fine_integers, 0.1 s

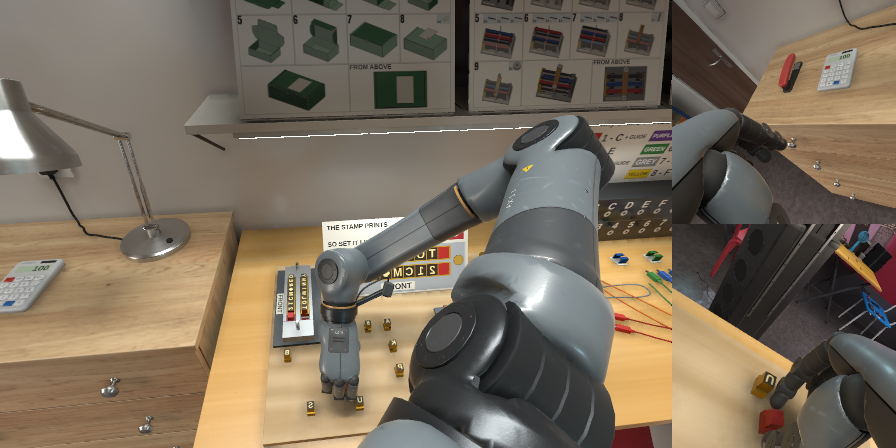R 263 -290 908, 0 1 -100, -59 81 0, 10, tips 17 28 123, 25 64 125, 6 43 75, -13 40 67. L 569 208 1182, 0 0 -100, -100 0 0, 96, tips 17 13 122, 29 -106 123, 6 -107 125, -18 -107 121. Base. Head -51 38. Camera 105 -67 1493, 50 -61 -61, -78 -63 0
26305,-29027,90815,-9736,29829,70,952,1676,2779,12342,2506,6427,12530,560,4334,7475,-1310,4020,6666,56947,20833,118232,22198,-22225,-20,9600,1685,1264,12196,2906,-10597,12349,560,-10688,12460,-1799,-10703,12099,0,0,0,-8882,6556

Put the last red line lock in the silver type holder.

26318,-29032,90803,-9733,29823,48,909,1679,2926,12340,2501,6229,12479,560,4335,7486,-1331,4015,6589,56912,20842,118247,22198,-22226,-13,9600,1684,1262,12196,2906,-10596,12349,560,-10688,12460,-1799,-10703,12098,5,0,2,-8856,6556
